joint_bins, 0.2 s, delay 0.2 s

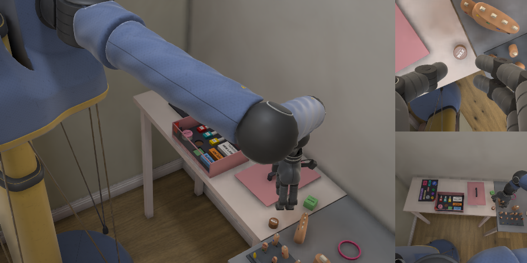R joints 82 87 -112 111 -62 -11 -122, 476 -648 144, 0 0 -100, -60 -80 0, 36, tips 0 -30 176, 15 28 178, -15 28 178. Torso joints 928. Camera -453 -1245 1325, 51 56 -65, 76 -65 4

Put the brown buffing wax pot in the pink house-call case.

118 121 123 121 143 126 126 60 128 128 128 128 128 128 128 128 128 128
